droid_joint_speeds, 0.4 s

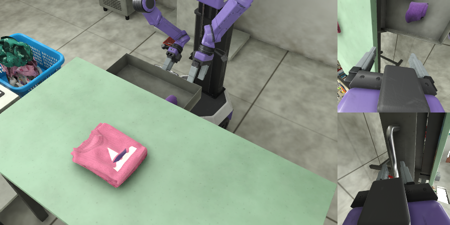R joints 55 -13 17 90 -136 -121 108, 280 -37 651, 87 15 -48, 47 8 88, 36. L joints 132 34 6 138 -145 -47 56, 406 260 860, 50 3 -87, -87 -5 -50, 94. Torso joints 784. Base. Camera 1268 846 1835, -49 -43 -76, -65 76 0

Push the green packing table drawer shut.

[0.01, 0.00, 0.01, -0.01, -0.02, 0.03, -0.02, 0.62, 0.00, 0.00, 0.00, 0.00, 0.00, 0.00, 0.00, 0.00, -0.001, 0.000, 0.000, 0.000]
